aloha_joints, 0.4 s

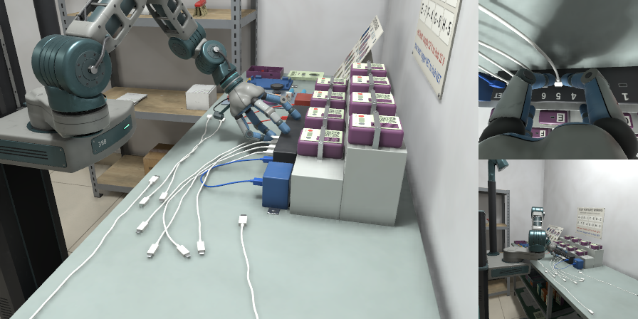R joints 36 -108 45 105 45 15 14, 539 223 852, 69 -8 -72, 58 67 47, 82, tips 0 -20 157, 20 0 156, 0 81 158, -87 0 158. Torso joints 576. Base. Camera 743 -795 1276, -26 86 -44, 96 28 -1
[0.625, -1.886, 0.777, 1.826, 0.783, 0.261, 0.240, 0.51, 0.000, -0.020, 0.157, 0.020, 0.000, 0.156, 0.000, 0.081, 0.158, -0.087, 0.000, 0.158, 0.576, 0.000, 0.000, 0.000]

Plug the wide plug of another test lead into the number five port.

[0.624, -1.865, 0.777, 1.816, 0.779, 0.255, 0.220, 0.43, 0.000, -0.008, 0.151, 0.000, 0.000, 0.145, 0.000, 0.083, 0.157, -0.087, 0.000, 0.158, 0.576, 0.000, 0.000, 0.000]
